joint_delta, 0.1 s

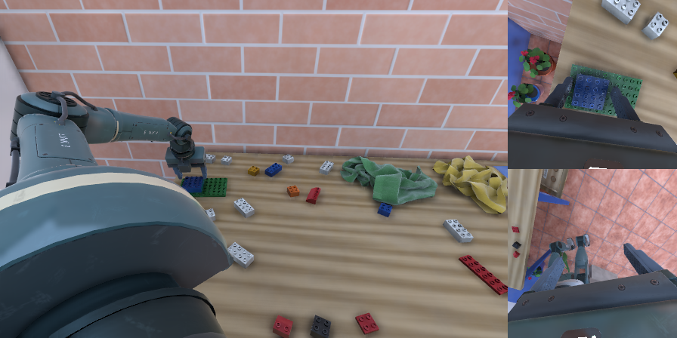R joints 131 68 -95 116 -60 112 -127, 330 -301 366, 0 0 -100, 0 -100 0, 110. L joints 55 97 -85 73 -90 46 36, 313 736 48, 20 28 -94, 82 -57 0, 71. Torso joints 388. Base. Head 54 34. Camera 82 72 534, 49 67 -57, 81 -59 0

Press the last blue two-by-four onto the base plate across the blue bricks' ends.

L564530520521491579477500 B500500500
